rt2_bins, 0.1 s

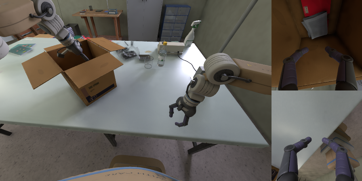R 347 -171 829, -8 16 -98, -88 -47 0, 29, tips 0 -23 146, 0 23 146. L 604 339 977, 34 -17 -93, 65 75 10, 47, tips 0 32 146, 0 -32 146. Head 5 48. Camera 107 8 1302, 66 6 -75, 9 -100 0

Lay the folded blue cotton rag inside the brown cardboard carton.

0 128 128 128 128 128 128 196 128 128 128 128 128 128 128 129 144 127 124 127 160 128 128 128 128 128 128 128 128
